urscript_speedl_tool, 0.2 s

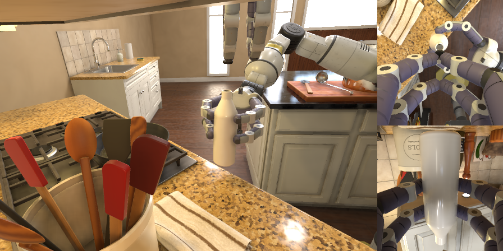R 87 252 525, -44 0 -90, 90 -1 -44, 50, tips 30 -37 233, 29 39 233, -29 38 233, -29 -36 233. L 123 58 532, 0 100 0, 12 0 99, 1, tips 30 11 234, 29 -15 234, -29 -11 233, -29 9 233. Camera 427, -2 42 91, 100 4 0

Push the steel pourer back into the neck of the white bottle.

speedl(in_tool([0.000, 0.000, 0.000, 0.00, 0.00, 0.00]), a=5) # right
rq_move(211) # right
set_thumb([0.000, 0.000, 0.000]) # right
set_index([0.000, 0.000, 0.000]) # right
set_middle([0.000, 0.000, 0.000]) # right
set_ring([0.000, 0.000, 0.000]) # right
speedl(in_tool([0.000, 0.000, 0.000, 0.00, 0.00, 0.00]), a=5) # left
rq_move(255) # left
set_thumb([0.000, 0.000, 0.000]) # left
set_index([0.000, 0.000, 0.005]) # left
set_middle([0.000, 0.000, 0.000]) # left
set_ring([0.000, 0.000, 0.000]) # left
